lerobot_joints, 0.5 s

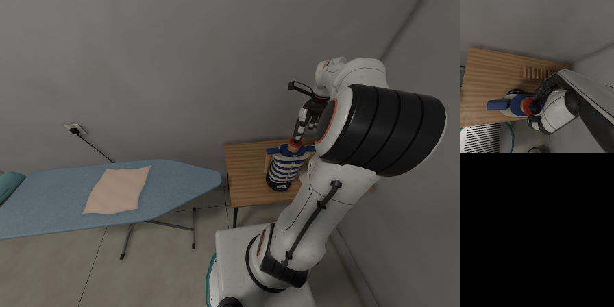R joints 30 10 97 -23 72 -16, 511 -247 413, -38 20 -90, 75 -50 -43, 40, tips 21 36 177, 34 97 178, 9 97 178, -14 57 94, -30 56 84. Torso joints 578. Base. Camera 18 146 921, 64 -8 -76, -13 -99 0
{"j1.pos": 29.9, "j2.pos": 9.7, "j3.pos": 97.3, "j4.pos": -23.0, "j5.pos": 72.3, "j6.pos": -16.3, "grip.pos": 29, "thumb_x.pos": 21.2, "thumb_y.pos": 35.8, "thumb_z.pos": 176.5, "index_x.pos": 33.7, "index_y.pos": 96.6, "index_z.pos": 178.3, "middle_x.pos": 9.3, "middle_y.pos": 97.5, "middle_z.pos": 177.9, "ring_x.pos": -14.2, "ring_y.pos": 57.1, "ring_z.pos": 93.9, "little_x.pos": -30.1, "little_y.pos": 55.6, "little_z.pos": 84.3, "t1.pos": 578.1, "forward.pos": 0.0, "left.pos": 0.0, "turn_left.pos": 0.0}

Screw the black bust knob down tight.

{"j1.pos": 29.9, "j2.pos": 9.7, "j3.pos": 97.4, "j4.pos": -22.9, "j5.pos": 72.2, "j6.pos": -16.1, "grip.pos": 18, "thumb_x.pos": 21.3, "thumb_y.pos": 44.0, "thumb_z.pos": 176.5, "index_x.pos": 33.7, "index_y.pos": 87.4, "index_z.pos": 178.4, "middle_x.pos": 9.3, "middle_y.pos": 90.8, "middle_z.pos": 177.9, "ring_x.pos": -14.3, "ring_y.pos": 57.2, "ring_z.pos": 93.7, "little_x.pos": -30.0, "little_y.pos": 55.7, "little_z.pos": 83.8, "t1.pos": 578.1, "forward.pos": 0.1, "left.pos": 0.1, "turn_left.pos": 0.0}
